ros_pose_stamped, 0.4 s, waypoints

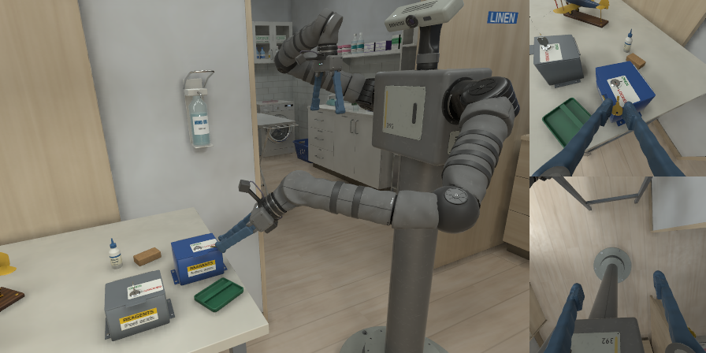R 327 -94 398, 0 0 -100, 11 -99 0, 124. L 740 90 93, 71 -35 -61, -43 -90 0, 18. Camera 878 872 521, -30 -90 -30, -94 33 -5
right_pose: {position: {x: 0.3269, y: -0.0938, z: 0.3979}, orientation: {x: -0.998, y: -0.056, z: 0.000, w: 0.001}}
right_gripper: {position: 0.1240}
left_pose: {position: {x: 0.7396, y: 0.0903, z: 0.0930}, orientation: {x: 0.874, y: -0.199, z: 0.431, w: 0.101}}
left_gripper: {position: 0.0184}

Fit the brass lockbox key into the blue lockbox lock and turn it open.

left_pose: {position: {x: 0.7378, y: 0.0919, z: 0.0926}, orientation: {x: 0.871, y: -0.203, z: 0.435, w: 0.101}}
left_gripper: {position: 0.0334}
